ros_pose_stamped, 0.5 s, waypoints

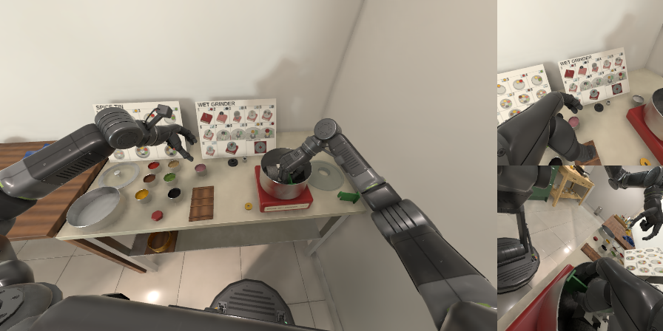R 477 -92 160, -2 3 -100, -40 91 3, 0, tips 16 39 124, 24 55 125, 9 51 125, -10 43 56, -22 42 51. L 476 259 282, 12 -45 -88, -97 -26 0, 72, tips 15 -3 124, 24 -90 125, 7 -90 125, -10 -40 66, -22 -39 59. Base. Head 7 47. Camera 72 11 662, 68 8 -73, 12 -99 0
right_pose: {position: {x: 0.4769, y: -0.0920, z: 0.1598}, orientation: {x: 0.207, y: -0.978, z: -0.015, w: 0.005}}
right_gripper: {position: 0.0000}
right_thumb: {thumb_x: 0.0156, thumb_y: 0.0390, thumb_z: 0.1239}
right_index: {index_x: 0.0238, index_y: 0.0549, index_z: 0.1247}
right_middle: {middle_x: 0.0086, middle_y: 0.0512, middle_z: 0.1250}
right_ring: {ring_x: -0.0101, ring_y: 0.0434, ring_z: 0.0556}
right_little: {little_x: -0.0218, little_y: 0.0416, little_z: 0.0509}
left_pose: {position: {x: 0.4761, y: 0.2588, z: 0.2825}, orientation: {x: 0.769, y: -0.591, z: 0.194, w: 0.147}}
left_gripper: {position: 0.0719}
left_thumb: {thumb_x: 0.0151, thumb_y: -0.0033, thumb_z: 0.1243}
left_index: {index_x: 0.0235, index_y: -0.0902, index_z: 0.1254}
left_middle: {middle_x: 0.0068, middle_y: -0.0902, middle_z: 0.1254}
left_ring: {ring_x: -0.0099, ring_y: -0.0402, ring_z: 0.0660}
left_little: {little_x: -0.0216, little_y: -0.0389, little_z: 0.0594}
base: {forward: 0.0000, left: 0.0000, turn_left: 0.000}
head: {pan: 0.120, tilt: 0.819}

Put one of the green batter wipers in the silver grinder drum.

right_pose: {position: {x: 0.4766, y: -0.0932, z: 0.1633}, orientation: {x: 0.206, y: -0.978, z: -0.006, w: 0.041}}
right_thumb: {thumb_x: 0.0156, thumb_y: 0.0570, thumb_z: 0.1179}
right_index: {index_x: 0.0224, index_y: 0.0489, index_z: 0.1223}
right_middle: {middle_x: 0.0047, middle_y: 0.0372, middle_z: 0.1169}
right_ring: {ring_x: -0.0102, ring_y: 0.0437, ring_z: 0.0553}
right_little: {little_x: -0.0212, little_y: 0.0411, little_z: 0.0514}
left_pose: {position: {x: 0.4762, y: 0.2588, z: 0.2824}, orientation: {x: 0.770, y: -0.591, z: 0.193, w: 0.146}}
left_gripper: {position: 0.0716}
left_thumb: {thumb_x: 0.0150, thumb_y: -0.0035, thumb_z: 0.1243}
left_index: {index_x: 0.0233, index_y: -0.0899, index_z: 0.1254}
left_middle: {middle_x: 0.0064, middle_y: -0.0907, middle_z: 0.1254}
left_ring: {ring_x: -0.0100, ring_y: -0.0402, ring_z: 0.0658}
left_little: {little_x: -0.0214, little_y: -0.0389, little_z: 0.0594}
base: {forward: 0.0000, left: 0.0001, turn_left: 0.000}
